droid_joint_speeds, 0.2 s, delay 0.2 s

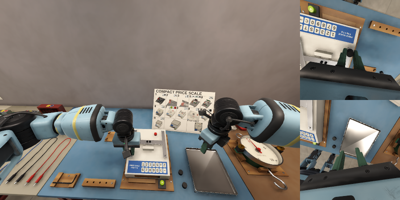R joints 98 55 -88 122 -92 90 -144, 379 -237 185, 1 0 -100, 51 -86 0, 33. L joints 92 33 -93 113 81 -86 -99, 385 109 122, 0 0 -100, -1 100 0, 20. Torso joints 507. Base. Camera 116 3 602, 84 3 -55, 3 -100 0

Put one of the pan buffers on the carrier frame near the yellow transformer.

[0.00, 0.00, 0.00, 0.01, 0.00, 0.00, 0.00, 0.70, -0.07, -0.01, -0.04, -0.04, -0.08, 0.05, -0.02, 1.00, 0.000, 0.000, 0.000, 0.00]
